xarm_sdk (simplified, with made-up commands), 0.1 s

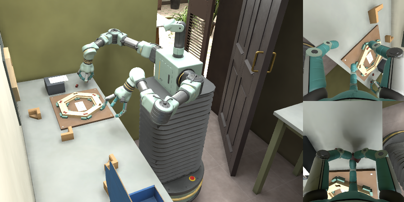R 497 -403 35, 15 -14 -98, -69 69 -20, 9, tips 0 -13 131, 10 4 132, -12 5 132. L 487 96 120, 57 -15 -81, 82 5 57, 83, tips 0 49 146, 43 -25 146, -43 -25 147. Base. Camera 900 1310 1013, -40 -74 -55, -89 45 5
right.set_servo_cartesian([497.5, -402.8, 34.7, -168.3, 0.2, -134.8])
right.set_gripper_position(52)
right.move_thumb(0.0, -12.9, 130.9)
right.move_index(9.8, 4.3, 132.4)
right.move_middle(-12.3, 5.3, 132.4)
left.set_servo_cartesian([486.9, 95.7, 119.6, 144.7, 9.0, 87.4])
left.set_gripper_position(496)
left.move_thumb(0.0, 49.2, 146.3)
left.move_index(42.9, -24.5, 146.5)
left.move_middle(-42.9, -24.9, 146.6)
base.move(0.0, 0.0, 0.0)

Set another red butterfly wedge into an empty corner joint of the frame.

right.set_servo_cartesian([498.5, -400.5, 39.9, -168.3, 0.2, -134.8])
right.set_gripper_position(0)
right.move_thumb(0.0, -9.8, 128.7)
right.move_index(1.8, 1.1, 127.1)
right.move_middle(-4.1, 2.7, 127.4)
left.set_servo_cartesian([486.9, 95.7, 119.6, 144.6, 9.0, 87.4])
left.set_gripper_position(493)
left.move_thumb(0.0, 49.6, 146.0)
left.move_index(43.0, -24.6, 146.5)
left.move_middle(-42.7, -24.7, 146.6)
